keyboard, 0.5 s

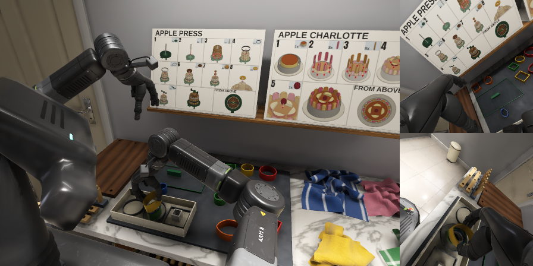R -173 558 587, 19 98 -6, -94 20 29, 44, tips 15 17 124, 24 76 126, 6 76 125, -10 42 56, -22 42 51. L -178 300 716, 0 100 0, -30 0 -95, 96, tips 15 12 123, 23 -106 124, 6 -106 125, -10 -40 66, -21 -39 60. Base. Camera 1505, -1 48 88, 100 2 0

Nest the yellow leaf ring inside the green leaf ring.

R> f9 s2 k1 j1 x15
